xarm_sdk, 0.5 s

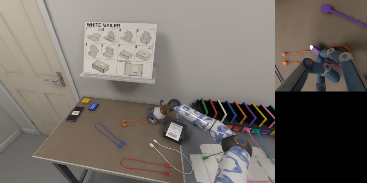R 656 172 24, 27 51 -82, -38 -72 -58, 15, tips 0 28 101, 8 2 144, -9 4 145. Base. Camera 26 166 724, 79 13 -60, 17 -99 0
arm.set_servo_cartesian([655.5, 172.1, 23.8, -144.7, 0.1, -27.9])
arm.set_gripper_position(89)
arm.move_thumb(0.0, 27.9, 100.6)
arm.move_index(7.9, 2.5, 143.6)
arm.move_middle(-9.2, 4.3, 144.6)
base.move(0.0, 0.0, 0.0)

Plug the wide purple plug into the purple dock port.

arm.set_servo_cartesian([655.1, 171.8, 40.8, -144.7, 0.1, -27.9])
arm.set_gripper_position(0)
arm.move_thumb(0.0, 27.8, 101.4)
arm.move_index(2.6, 2.1, 141.3)
arm.move_middle(-3.6, 3.9, 142.4)
base.move(0.1, 0.0, 0.0)
